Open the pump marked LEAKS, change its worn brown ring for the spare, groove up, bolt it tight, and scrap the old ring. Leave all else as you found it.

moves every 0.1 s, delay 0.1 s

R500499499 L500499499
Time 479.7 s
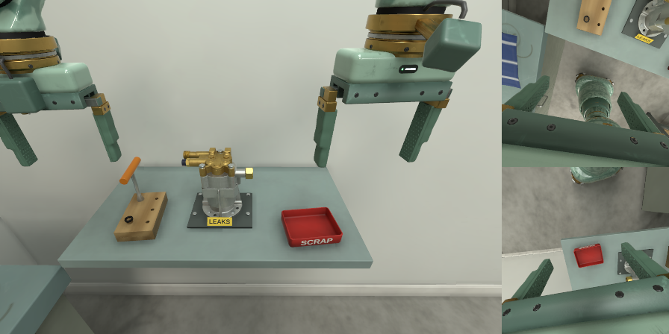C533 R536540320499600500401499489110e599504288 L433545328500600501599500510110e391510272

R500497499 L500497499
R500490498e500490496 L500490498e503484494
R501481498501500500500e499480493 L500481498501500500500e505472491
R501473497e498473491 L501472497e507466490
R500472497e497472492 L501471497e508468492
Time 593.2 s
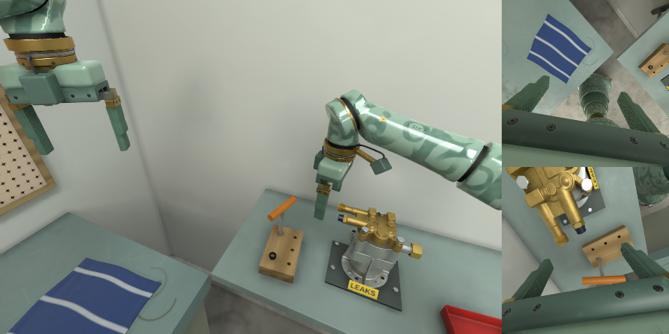C533 R550592358499600500446500416110e601548303 L432545338500600500599500510110e397505276

R550494478499491500500
R541498482500492500500
R529501486500494500500
R515501493
hold
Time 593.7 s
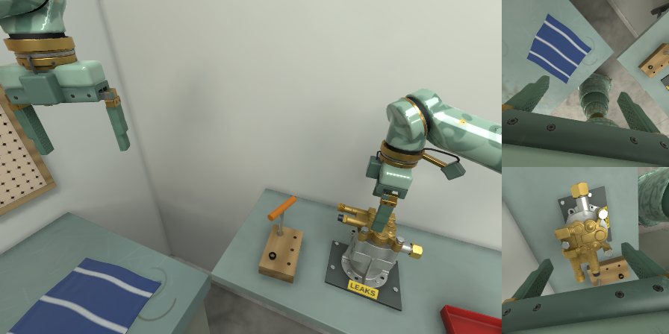C533 R571591349499600500458500409110e615547291 L432545338500600500599500510110e397505276

hold
R500500499
R500501499
R501508499
R501515500
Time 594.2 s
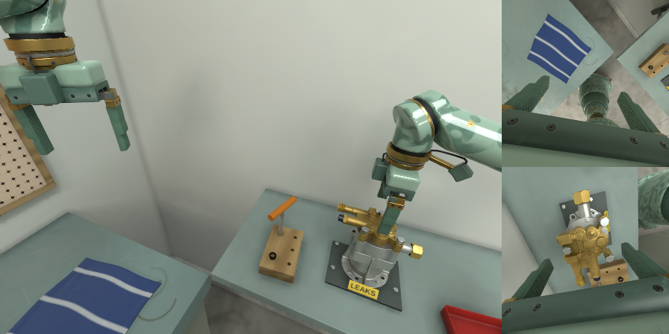C533 R571591349499600500458500409110e616547291 L432545338500600500599500510110e397505276

R500521500
R500524500
R500520500
R500513500
R500506499
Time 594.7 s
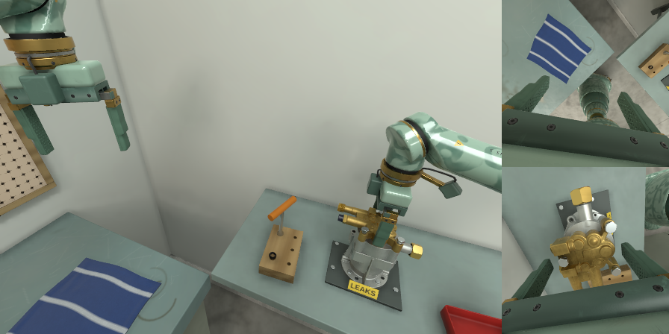C533 R572602349499600500458499409110e616552291 L432545338500600500599500510110e397505276

R500502499
hold
hold
R500500500500500500460
R500500500500500500460
R500500500500500500460
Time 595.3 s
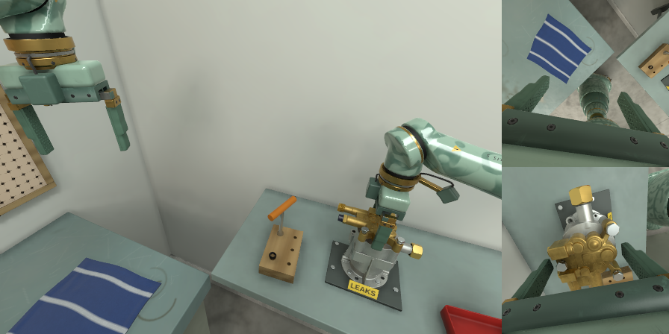C533 R572603349499600500458500409091e616553291 L432545338500600500599500510110e397505276

R500499500500500500490
R500499499500500500490
R500499499500500500490
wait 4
R500498500
R500496500
R500495500
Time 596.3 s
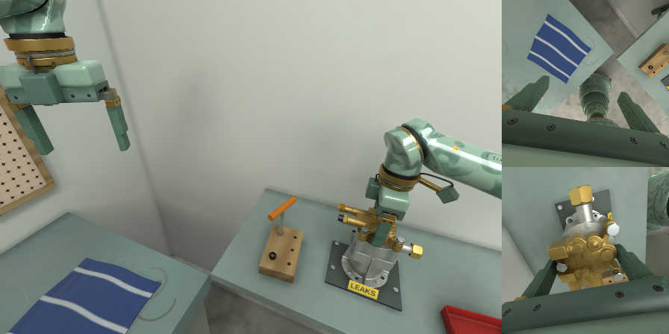C533 R572603349499600500458499409090e616553291 L432545338500600500599500510110e397505276

R499493500
R499492499
R500492499
R500493499
R500493500
